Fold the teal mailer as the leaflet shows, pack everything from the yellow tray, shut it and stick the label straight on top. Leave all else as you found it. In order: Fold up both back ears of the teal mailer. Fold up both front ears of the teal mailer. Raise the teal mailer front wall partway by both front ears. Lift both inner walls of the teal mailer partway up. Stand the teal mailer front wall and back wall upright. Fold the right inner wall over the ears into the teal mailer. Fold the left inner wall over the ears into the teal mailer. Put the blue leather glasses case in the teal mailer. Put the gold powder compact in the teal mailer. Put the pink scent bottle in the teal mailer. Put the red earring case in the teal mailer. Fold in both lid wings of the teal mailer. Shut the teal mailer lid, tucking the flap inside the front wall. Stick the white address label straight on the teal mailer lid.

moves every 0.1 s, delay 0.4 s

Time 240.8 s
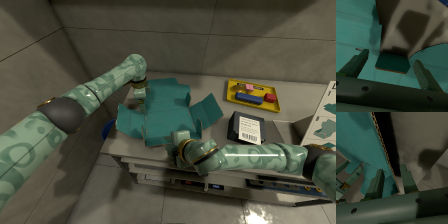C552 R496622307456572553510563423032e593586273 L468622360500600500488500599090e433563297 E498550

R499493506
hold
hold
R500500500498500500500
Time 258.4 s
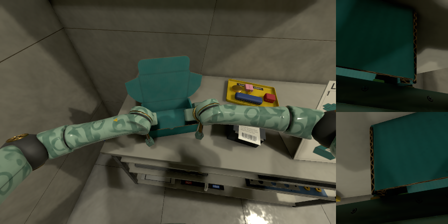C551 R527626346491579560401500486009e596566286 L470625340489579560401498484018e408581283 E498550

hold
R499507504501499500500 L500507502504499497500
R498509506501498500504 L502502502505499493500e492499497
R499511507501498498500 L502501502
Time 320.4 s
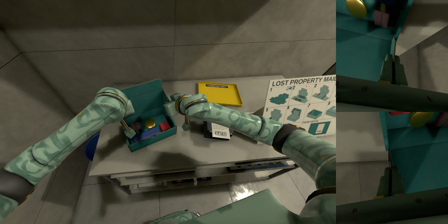C552 R498613351463562569413502451003e588589291 L449608331475581553411501455003e405585263 E483550

R504512493516498506500e514502485 L503515490512503508500e494502493
R504512494516497506500 L502513493509502506520
R504511495515497505500 L501508496
R502508496512498503500 L501501493499500500528
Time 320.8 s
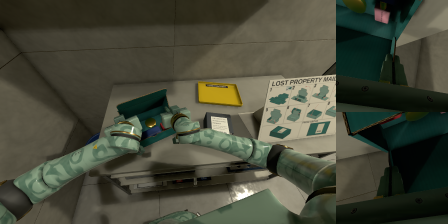C552 R498617347469540586405497468002e583601280 L451612326466561572411504455002e405591257 E483550

L504489483497501500500
R500501499 L502481474495507501500
R500499499 L489476474489517504500e464480491
L477475478484525506530e443456493
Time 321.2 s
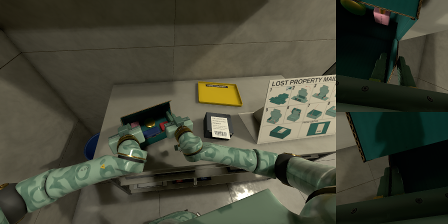C552 R499622345463517591407497463002e588602274 L452616324464549580409502458030e404592255 E483550

L474475483482529507500
R500499500501500501500 L478475488482530507500
L484475497482530507500
L490476506481529507500
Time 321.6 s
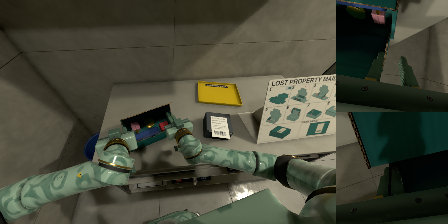C552 R499623344463515592407498463002e588603272 L450608314476557579404495474045e397590252 E483550

L494476512481529507500
L497476515482529506500
L502477517482529506500
L510479520482530506500
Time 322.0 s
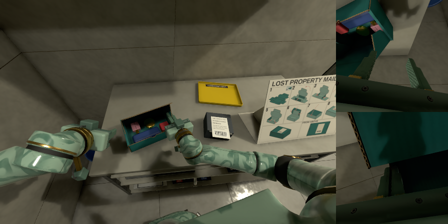C552 R499622344463515592407498462002e588603272 L441597311500575566404483520060e376567247 E483550

L521483524483529506500
L530487527484527506500
L538496528487523505500
L542504527490516504500
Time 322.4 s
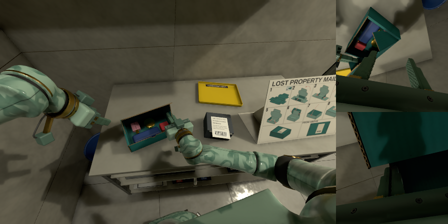C552 R499622344463515592407498462002e588603272 L441587318515590540423485562060e374552252 E483550

L544512525494510503500
L537513520497506501500
L519509510
hold
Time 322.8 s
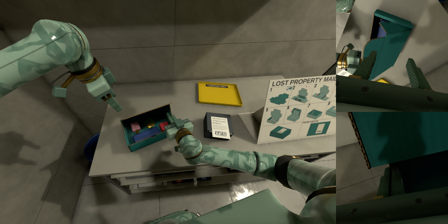C552 R499622344463515592407498462002e588603272 L455584329517598513453497588060e391544271 E483550

hold
L500500499
hold
hold
